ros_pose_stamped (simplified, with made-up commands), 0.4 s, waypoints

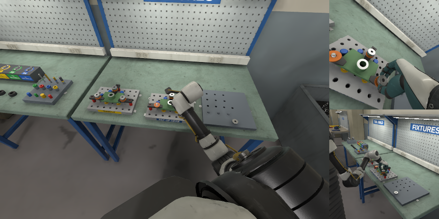R 453 -401 952, 1 1 -100, 77 -64 0, 24, tips 15 27 124, 24 66 125, 6 66 125, -10 41 58, -21 41 52. Base. Head -30 50. Camera 58 -43 1535, 56 -32 -77, -50 -87 0
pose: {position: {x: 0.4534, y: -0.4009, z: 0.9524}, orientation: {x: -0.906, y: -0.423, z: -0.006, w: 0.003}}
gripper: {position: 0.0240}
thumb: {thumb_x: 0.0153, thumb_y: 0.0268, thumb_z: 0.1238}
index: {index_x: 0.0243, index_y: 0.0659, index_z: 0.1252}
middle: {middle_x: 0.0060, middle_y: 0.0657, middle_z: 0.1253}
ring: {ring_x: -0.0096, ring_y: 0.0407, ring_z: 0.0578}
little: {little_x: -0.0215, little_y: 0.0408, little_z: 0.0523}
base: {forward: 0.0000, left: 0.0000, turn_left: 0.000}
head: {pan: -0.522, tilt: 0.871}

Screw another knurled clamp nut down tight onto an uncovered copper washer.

pose: {position: {x: 0.4546, y: -0.4004, z: 0.9533}, orientation: {x: -0.998, y: -0.056, z: 0.001, w: -0.001}}
gripper: {position: 0.0099}
thumb: {thumb_x: 0.0152, thumb_y: 0.0307, thumb_z: 0.1228}
index: {index_x: 0.0242, index_y: 0.0638, index_z: 0.1241}
middle: {middle_x: 0.0060, middle_y: 0.0636, middle_z: 0.1242}
ring: {ring_x: -0.0096, ring_y: 0.0419, ring_z: 0.0567}
little: {little_x: -0.0212, little_y: 0.0409, little_z: 0.0520}
